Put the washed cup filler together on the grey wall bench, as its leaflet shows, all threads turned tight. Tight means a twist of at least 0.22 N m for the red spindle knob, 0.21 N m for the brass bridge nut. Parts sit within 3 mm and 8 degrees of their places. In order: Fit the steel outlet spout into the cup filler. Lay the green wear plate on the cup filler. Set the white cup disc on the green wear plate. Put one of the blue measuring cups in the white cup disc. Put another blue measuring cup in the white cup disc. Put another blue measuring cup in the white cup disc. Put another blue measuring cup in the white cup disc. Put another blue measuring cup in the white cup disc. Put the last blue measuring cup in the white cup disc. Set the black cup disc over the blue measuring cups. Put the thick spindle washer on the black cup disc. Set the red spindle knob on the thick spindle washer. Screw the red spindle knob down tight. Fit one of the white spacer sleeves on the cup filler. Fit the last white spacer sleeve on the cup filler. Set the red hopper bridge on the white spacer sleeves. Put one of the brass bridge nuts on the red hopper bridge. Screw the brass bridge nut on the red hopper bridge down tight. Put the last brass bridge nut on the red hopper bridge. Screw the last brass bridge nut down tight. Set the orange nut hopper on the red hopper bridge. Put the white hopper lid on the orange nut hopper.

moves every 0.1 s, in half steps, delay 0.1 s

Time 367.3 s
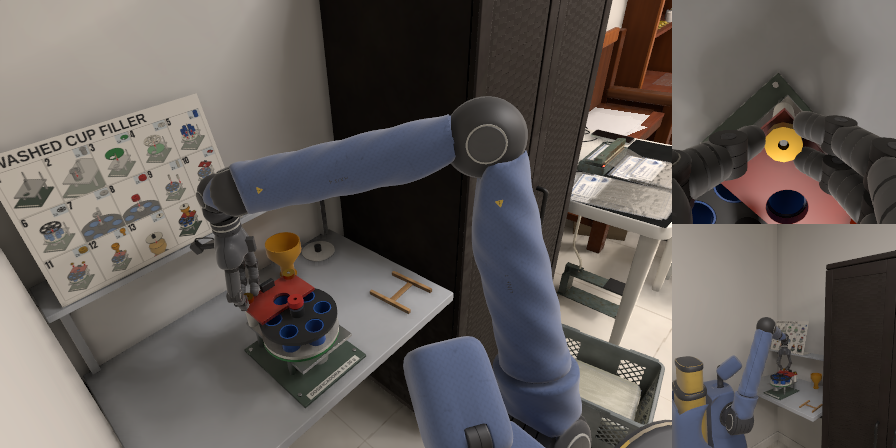C532 R434663449500600500524500597019t500476676i515516678m485519678e551568418

R498498499502614501500t500520492m500484494
R498496499501610498500i500486495m500483494
R498496499501610498500
R500498497501608498500
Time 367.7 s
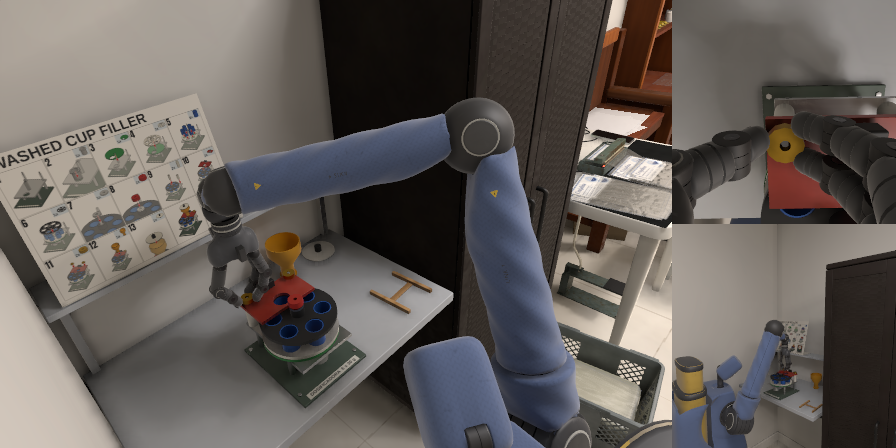C532 R434663449500600500589500545017t500478676i515515677m485519678e550572430

R500496497500596500500
R500496497500586500500
R500498497500584500500e492514524
R500496497501590498500
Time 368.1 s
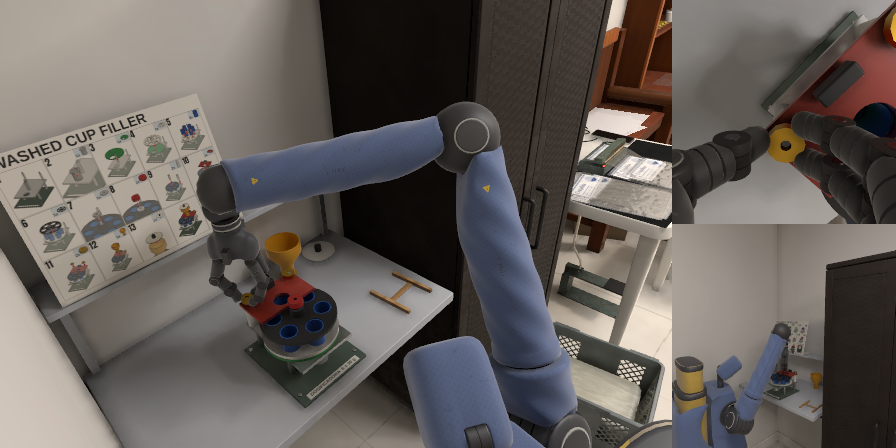C532 R434663449500600499597500474016t500478676i515515677m485519678e549576438

R500496497503598500500
R500498497502600501500
R498496496500600500500
R498496496500598500500e489520529
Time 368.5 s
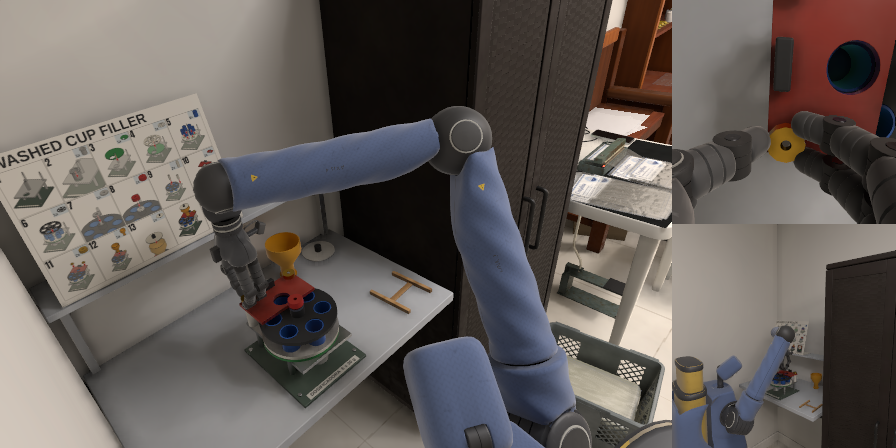C532 R435663450500600500554500416016t500478676i515515678m485519678e547581446

R498498496500596500500
R498496496502596501500
R498496496501594498500e492510514
R498498496501594498500e493500500
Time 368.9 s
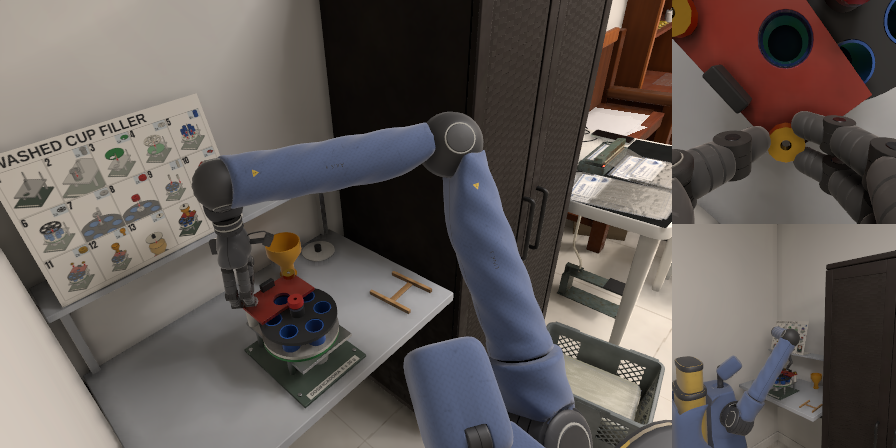C532 R435663449500600500483500401016t500478676i515515678m485519678e545585451

R498496496503592500500e497500498
R498496496502592501500e498502499
R497498498500592500500e498500499
R497496498500592500500e497500498
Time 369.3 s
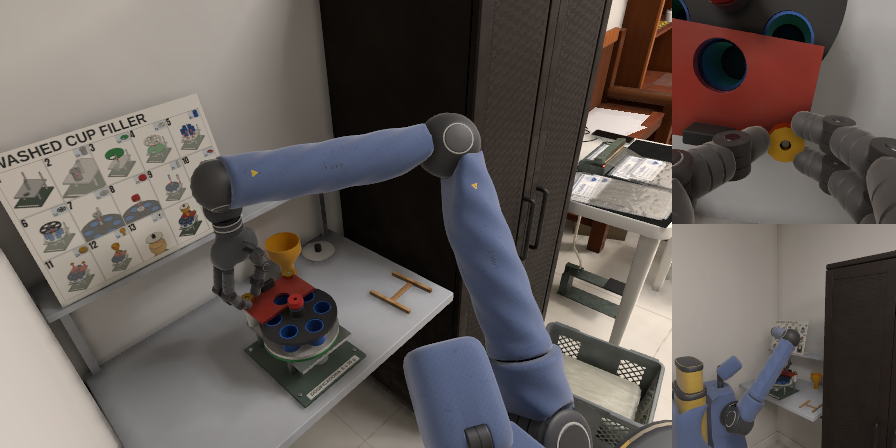C532 R435663449500600500423500436016t500478676i515515678m485518678e545585451

R497496498503592500500e497500500
R497498498503592500500e496500499
R497498498500592500500e497500498
R497496498500592500500e498500499
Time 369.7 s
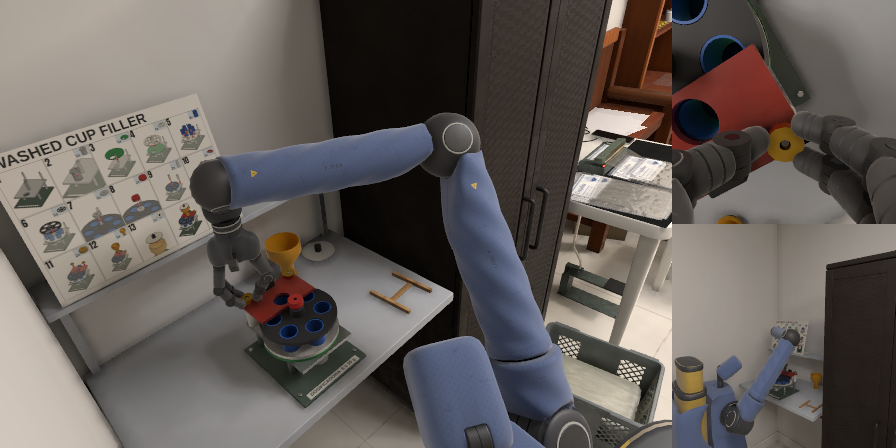C532 R435663448500600500400500502016t500478676i515514678m485518678e545585451

R497496498502592501500e497500500
R497498498503592500500e497500498
R498498499500584500500e501490481
R498496499500574500500e508478466
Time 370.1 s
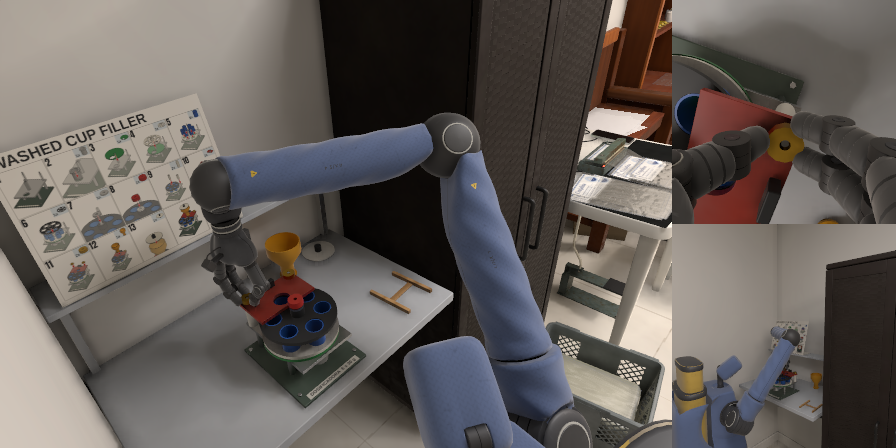C532 R434664448500600500424500565016t500477676i515514677m485518678e545584449

R500496497500546500500e505482474
R500496497500518500500
hold
hold
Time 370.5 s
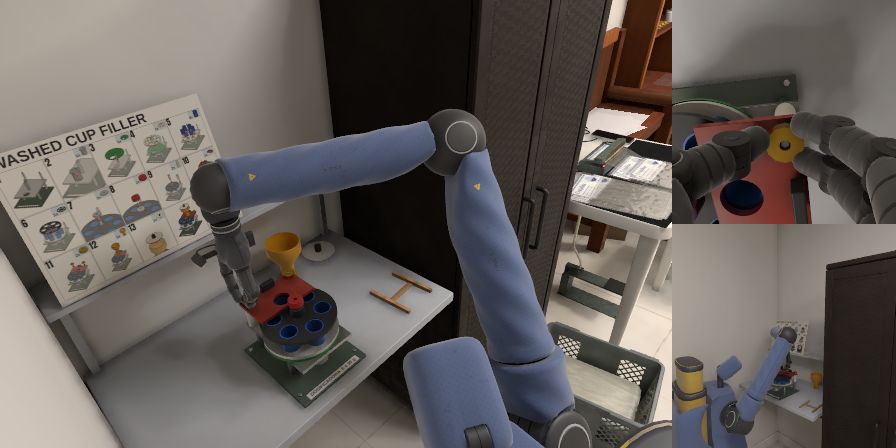C532 R434663448500600500446500584016t500477676i515514677m485518678e546581446

hold
hold
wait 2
R501496498500496500500t500511496i500492497m500490496e502494491
R501494498500488500500t500502499i500499499m500498499e504488481
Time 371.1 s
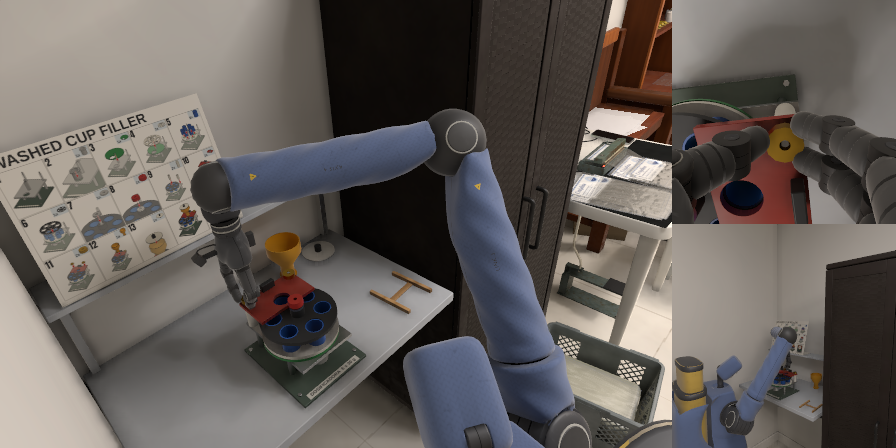C532 R434663448500600500445500583017t500477676i515514678m485518678e547581445

R501486498500472500500t500499500i500501500m500501500
R501478498500452500500t500498500i500502500m500502500
R501482496500426500500t500497500i500502500m500504500e506478462
R501494496500404500500t500494500i500508500m500508500e508476456
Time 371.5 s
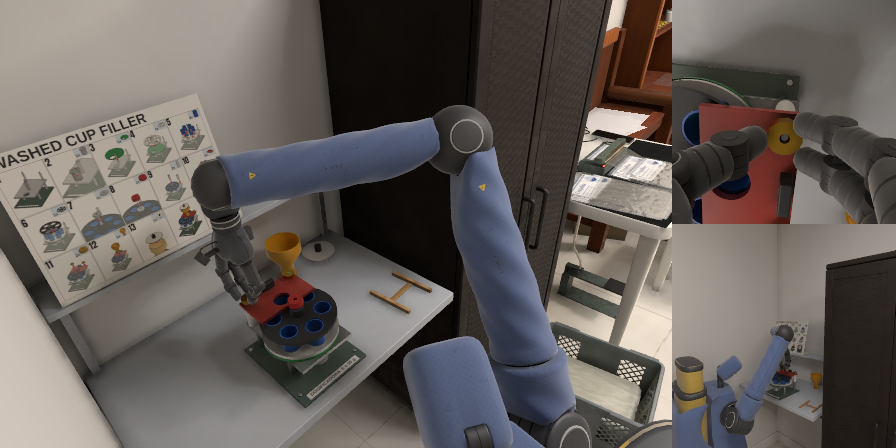C532 R435661449500600499418500558021t500475676i515517678m485520678e548577438

R502498497500396500500t500497500i500509500
R502498501500396500500t500499500
R500498500500394500500i500504500e508480459
R500498497500394500500
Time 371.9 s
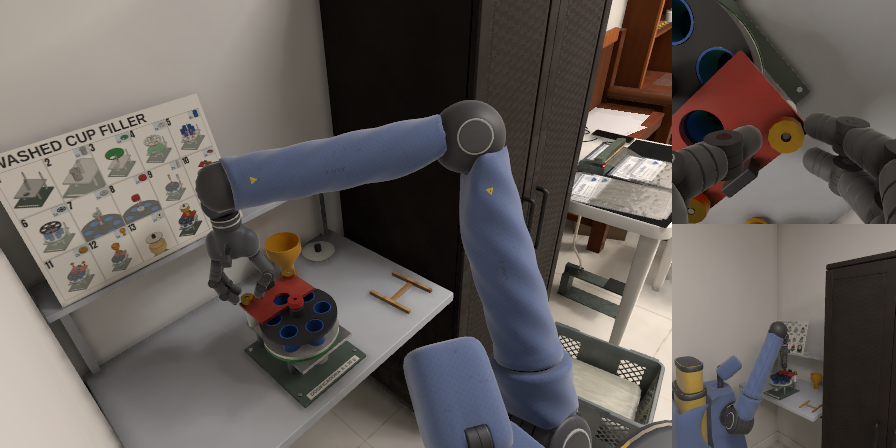C532 R435661449500600500402500481032t500472676i515525678m485527678e550572429

R501498498500392500500e511482456
R500498500499392502500
R500496500499390502500e506484455
R500498500500388500500
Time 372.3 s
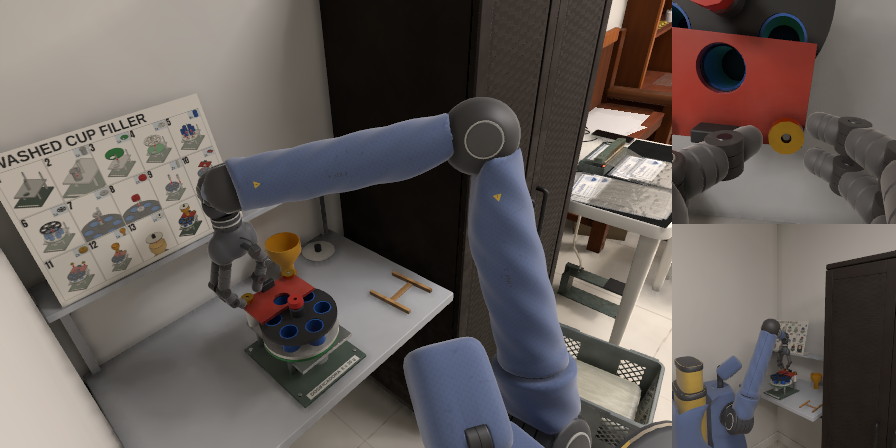C532 R435661449500600500448500415032t500472676i515526678m485527678e551568418

R498498499500386500500
R497498498499386502500
R498498499499388502500e499490457
R498496499499386502500
